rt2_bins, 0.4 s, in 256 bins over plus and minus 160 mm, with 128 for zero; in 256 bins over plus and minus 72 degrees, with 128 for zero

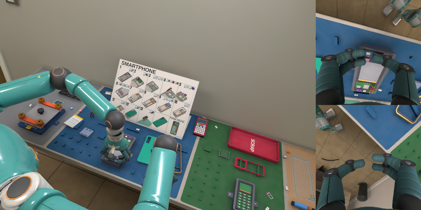R 433 -397 110, 1 0 -100, 93 -37 1, 14, tips 0 -16 130, 12 15 131, -12 15 130. L 430 -156 32, -2 -1 -100, -56 83 1, 13, tips 0 16 130, 12 -15 131, -12 -12 130. Base. Camera 58 -652 881, 59 48 -65, 69 -72 9

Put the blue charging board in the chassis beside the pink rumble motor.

0 128 128 128 128 128 128 227 128 128 128 128 128 128 128 128 128 128 128 132 128 128 128 225 128 128 128 128 128 128 128 127 128 128 128 128
